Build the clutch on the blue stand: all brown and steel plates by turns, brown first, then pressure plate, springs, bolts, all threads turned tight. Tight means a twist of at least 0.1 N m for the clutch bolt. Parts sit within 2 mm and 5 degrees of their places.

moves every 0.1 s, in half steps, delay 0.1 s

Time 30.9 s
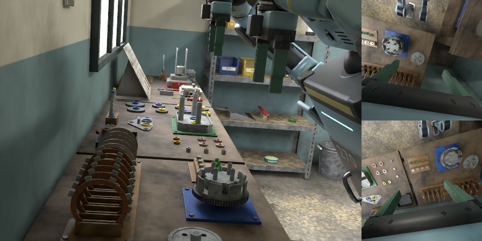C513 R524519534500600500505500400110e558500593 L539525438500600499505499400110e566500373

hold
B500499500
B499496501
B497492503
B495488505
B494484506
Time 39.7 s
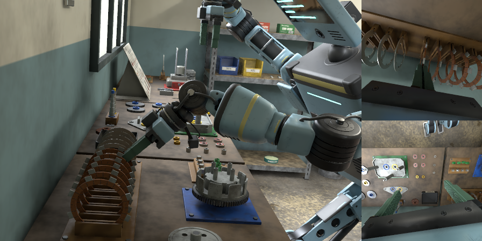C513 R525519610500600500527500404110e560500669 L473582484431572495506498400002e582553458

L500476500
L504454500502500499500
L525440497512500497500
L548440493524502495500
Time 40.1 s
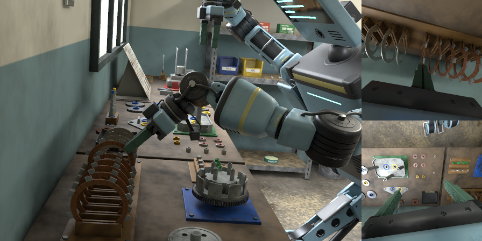C513 R525519611500600500527500404110e560500669 L474576484431572496505499400002e582551458

L562450491534504493500e541492446
L568468490535506490500
L571476491535506490500
L570482490536506492500
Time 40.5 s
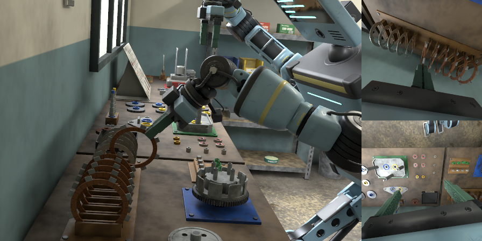C513 R525519610500600500527500404110e560500669 L487566482435574515504522403002e590549448

L567486489538506491500
L565488488537506489500
L563490488537506489500
R500500500 L563494488537506489500
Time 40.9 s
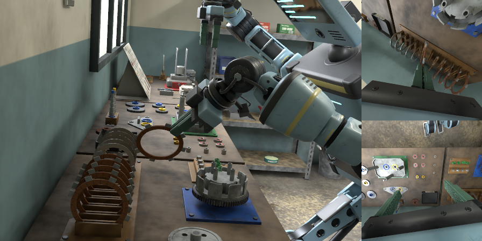C513 R525519610500600500527500404110e560500669 L502563480440571537502547412002e600553439

L560496487536504492500e554520468
L558498486536504492500e555518470
L556500487538506491500
L552502489537506489500
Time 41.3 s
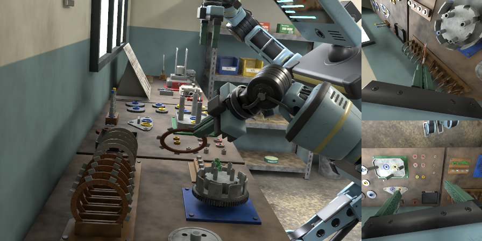C513 R525519610500600500527500404110e560500669 L513562478445563554503566425002e612558432

L550506490535506490500
L550508488536506492500
L545512488536506492500
L541514490536504492500
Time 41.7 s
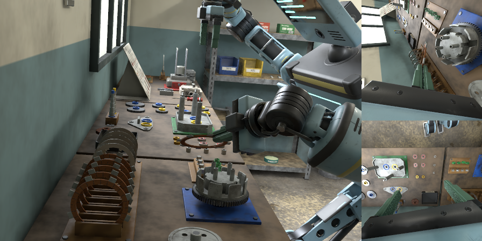C513 R525519610500600500527500404110e560500669 L525563475452547574505586449002e623563429

L540520490535504490500
L538526491533506491500
L532538492530504493500
L522550494522502494500e528526503
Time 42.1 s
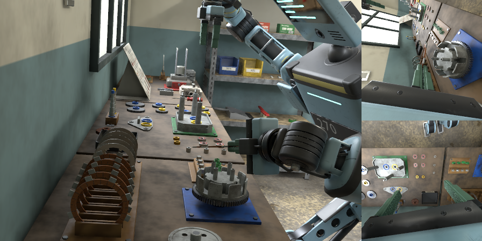C513 R525519610500600500527500404110e560500669 L534568474456529585510595472002e631570428

L511548495512502497500e517518503
L504538498
L500522500
hold
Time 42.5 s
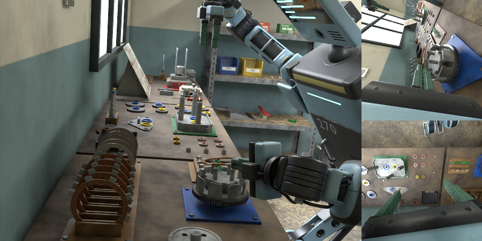C513 R525519610500600500527500404110e560500669 L536577473458523588511597479002e636574428

hold
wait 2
L501510502501502502500
L501518502502504504500
L499524503
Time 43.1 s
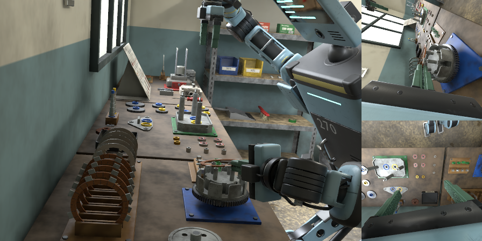C513 R525519610500600500527500404110e560500669 L536578473458523588511597479002e635575429

L498526501
L499524498
L499520498
L500516500
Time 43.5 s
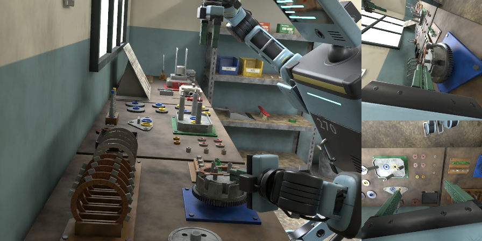C513 R525519610500600500527500404110e560500669 L536582473459522588509597480002e635578430

L500512500
hold
hold
hold
